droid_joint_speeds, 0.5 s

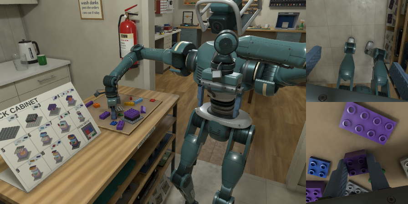R joints 91 94 -111 107 -96 71 55, 325 -489 27, 0 0 -100, -66 -75 0, 31. L joints 118 40 -93 108 -64 98 -110, 393 140 302, 0 0 -100, 0 -100 0, 110. Torso joints 427. Base. Camera 989 372 613, -69 -58 -43, -64 77 -1

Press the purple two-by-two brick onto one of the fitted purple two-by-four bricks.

[0.06, 0.08, 0.13, 0.09, 0.03, 0.19, -0.21, 1.00, 0.00, 0.00, 0.00, 0.00, 0.00, 0.00, 0.00, 0.00, 0.000, 0.000, 0.000, 0.000]
